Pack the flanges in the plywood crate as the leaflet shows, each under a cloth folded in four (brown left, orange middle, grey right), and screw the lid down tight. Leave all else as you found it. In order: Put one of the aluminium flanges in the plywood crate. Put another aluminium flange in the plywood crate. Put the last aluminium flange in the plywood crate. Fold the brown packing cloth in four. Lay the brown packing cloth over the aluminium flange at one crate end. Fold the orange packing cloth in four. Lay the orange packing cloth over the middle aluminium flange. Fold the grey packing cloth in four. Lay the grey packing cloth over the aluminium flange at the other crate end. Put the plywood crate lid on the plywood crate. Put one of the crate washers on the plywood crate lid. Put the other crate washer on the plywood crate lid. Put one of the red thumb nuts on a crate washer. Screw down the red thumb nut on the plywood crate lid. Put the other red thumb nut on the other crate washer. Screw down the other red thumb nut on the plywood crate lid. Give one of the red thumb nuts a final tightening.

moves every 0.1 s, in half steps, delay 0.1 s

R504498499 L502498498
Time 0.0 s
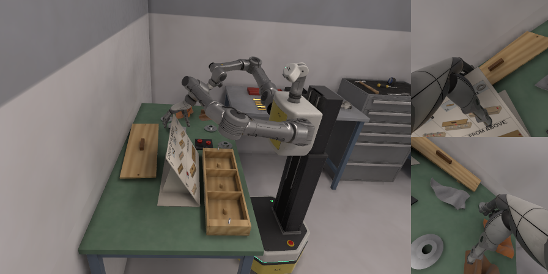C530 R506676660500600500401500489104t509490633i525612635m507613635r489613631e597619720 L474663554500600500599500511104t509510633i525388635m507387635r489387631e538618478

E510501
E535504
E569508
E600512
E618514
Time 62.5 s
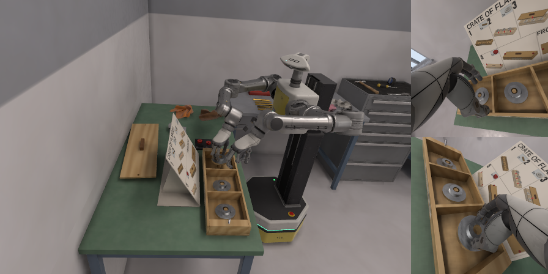C530 R533698534500600500433500426040t513519634i526575635m507576636r489547560e552637640 L548666480500600499590500544065t512490634i526409636m507409636r489456571e658611487

R502514504500500500500t496526494e505500492
R502508504t496526494
Rt496526494
Rt496526494
Rt496526494
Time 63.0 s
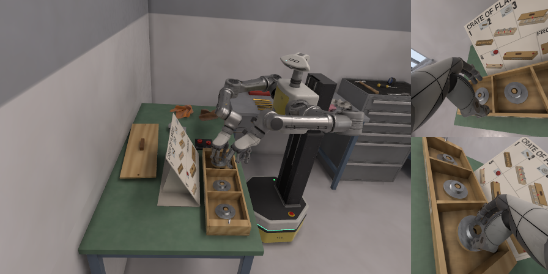C530 R534701534500600500433500426040t513519634i526575635m507576636r489547560e552637640 L548666480500600499590500544065t512490634i526409636m507409636r489456571e658611487

Rt496526494
R502498501t496526494
R502502501t495526494e506498490
R502504504t495526494e505494492
R502504504t495526494e505494492
R503504502t495526494
R502504504t495526494
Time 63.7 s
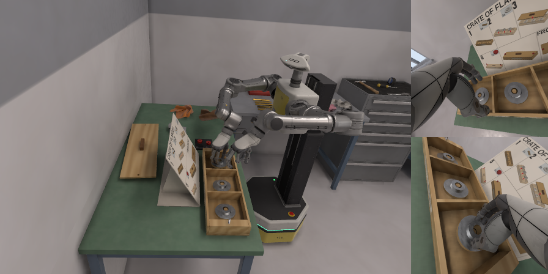C530 R533703534500600500433500426040t513519634i526575635m507576636r489547560e553635639 L548666480500600499590500544065t512490634i526409636m507409636r489456571e658611487

R501504503t495526494
R501504503t495526494
R503506502t495526494
R503506502t495526494
R503506502t495526494m500487495
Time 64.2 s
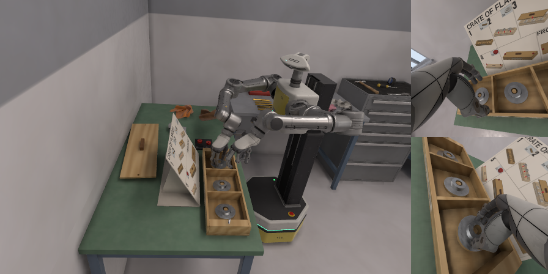C530 R533705534500600500433500426040t513519634i526575635m507576636r489547560e553636639 L548666480500600499590500544065t512490634i526409636m507409636r489456571e658611487

R503504502t495526494
R502504504t495526493
R501504503t495526494m500488496
R501506503t495526494
R503506502t495526494
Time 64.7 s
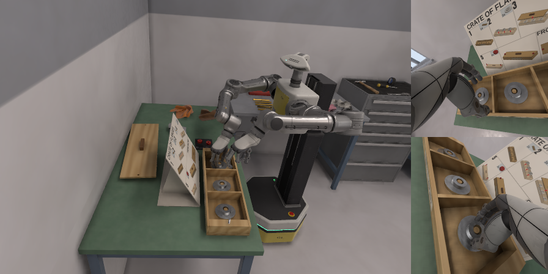C530 R533707534500600500433500426040t513519634i526575635m508575635r489547560e553638638 L548666480500600499590500544065t512490634i526409636m507409636r489456571e658611487

R502504504t495526494
Rt495526494 L502498501
R501496503t495526494
Rt495526494
Rt495526494
R502498504t495527494 L502496504
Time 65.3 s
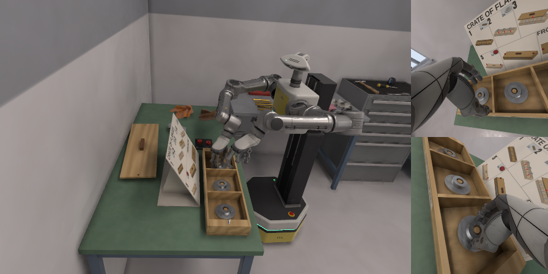C530 R533707534500600500433500426040t513519634i526575635m508575635r489547560e553638638 L548666480500600499590500544065t512490634i526409636m507409636r489456571e658611487

Rt495527494
Rt495526494
Rt497515497i499493498m500493498
Rt500501500i500499500m500499500
Rt500499500i500501500m500501500
hold
Rt500499500i500501500m500501500
Ri500501500m500501500
Rt499496500i500504500m500504500
R503498502t499494500i499511500m500511500r500498505
Rt499493500i499512500m499512500r500497507
Rt499497500r500498508
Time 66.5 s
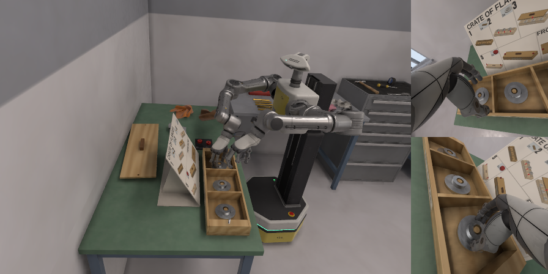C530 R533707534500600500433500426056t512512634i526584636m508585636r489546562e553638638 L548666480500600499590500544065t512490634i526409636m507409636r489456571e658611487

Rt500500499r500499506
Rt500502500r500499504
Rm500500499
Rr500500501
Rr500500501
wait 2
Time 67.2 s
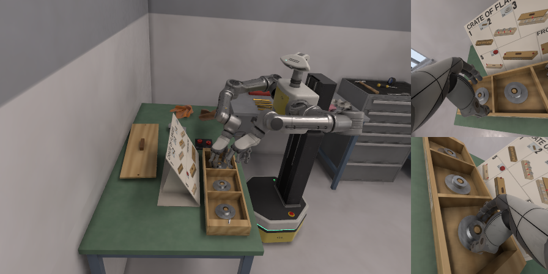C530 R533707534500600500433500426062t512512634i525590636m507590635r489543571e553638638 L548666480500600499590500544065t512490634i526409636m507409636r489456571e658611487

R501490503
R501482503
R503472502
R503464502
R503456502
R502448504e505468496
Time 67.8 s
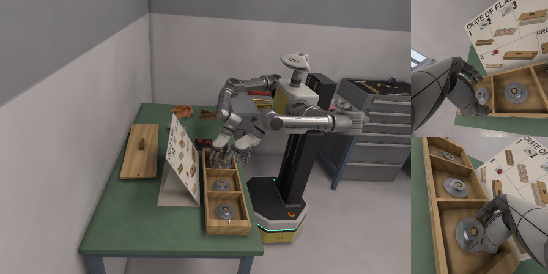C530 R533701534500600500433500426062t512512634i525590636m507590635r489543571e553633639 L548666480500600499590500544065t512490634i526409636m507409636r489456571e658611487

R501444503e509458494
R501444503
R503452502
R501462503
R501468503
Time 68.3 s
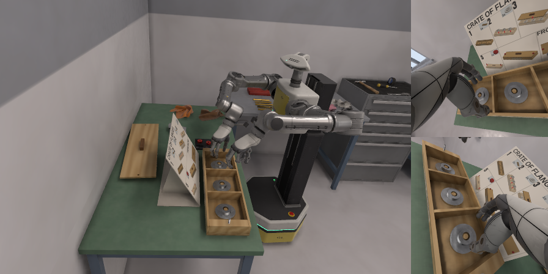C530 R534688534500600500433500426062t512512634i525590636m507590635r489543571e554624640 L548666480500600499590500544065t512490634i526409636m507409636r489456571e658611487

R502478504
R503488502
hold
hold
hold
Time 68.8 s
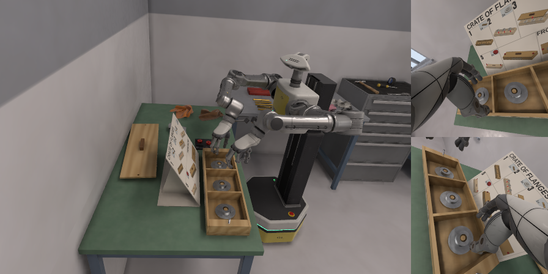C530 R533684533500600500433500426062t512512634i525590636m507590635r489543571e554623640 L548666480500600499590500544065t512490634i526409636m507409636r489456571e658611487

R501492513 L500498512t500497500i500501500m500501500
R500484523499504502500 L497498524500502500500t500493500i500503500m500503499r500500499
R497474536499506502500 L495498537500504500500t500498500i500501500m500501500r500501500
R496468547500506500500 L493498548500506500500
R495468561501508498500 L492498558500506500500r500500501
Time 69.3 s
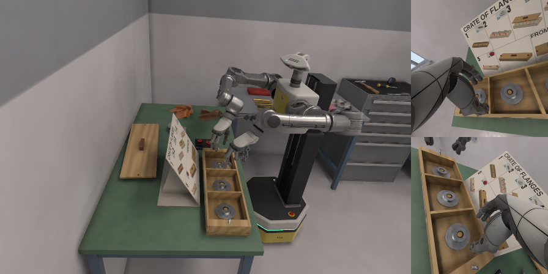C530 R533680540499600499431499428062t512512634i525590636m507590635r489543571e551618646 L547666486500600499591500542060t513486634i525410636m507410635r489457571e657611487

R493470571501512498500 L488500568500508500500
R490480579500512500500 L486500571500508500500
R491490582500512500500 L486500571500508500500
R492496585501512498500 L487500572500508500500
R492498585503512499500 L489500571500508500500
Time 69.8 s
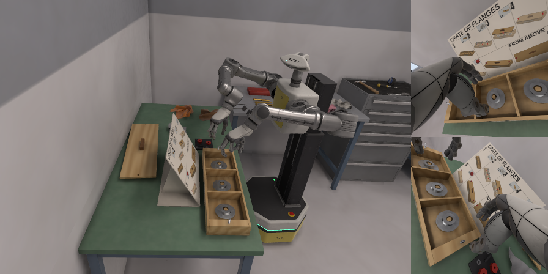C530 R530676560499600499423499436062t512512634i525590636m507590635r489543571e546609664 L543667505500600499594501535061t512487634i526410636m507410635r489456572e650614485

R491500586503512499500 L489500571500508500500
R492500585501512498500 L489500571500508500500
R489500585501512498500 L487500572500508500500
R489500585503514499500 L486500571500508500500
R491500586503514499500 L486500571500508500500
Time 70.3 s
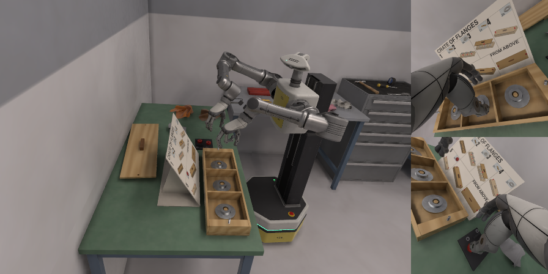C530 R527676583499600499416499445062t512512634i525590636m507590635r489543571e544605683 L539667523500600499596501528061t512487634i526410636m507410635r489456572e638617484

R492500585501512498500 L489502571501508498500
R490500583501512498500 L489502571501508498500e443510504
R489500585503512499500 L487500572500508500500
R491500586503512499500 L487498572500508500500
R491500586501512498500 L489500571500508500500
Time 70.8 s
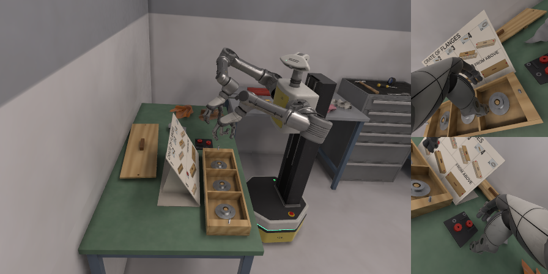C530 R524677605499600500411499455062t512512634i525590636m507590635r489543571e545603702 L536668542500600499598500521061t512487634i526410636m507410635r489456572e622620486

R490500583501514498500 L489500571500508500500
R490500583500512500500e516494564 L489500571500508500500
R492500585500512500500 L487502570500508500500
R492500585503512499500 L487502572502508501500
R490500583503512499500 L487500572502508501500
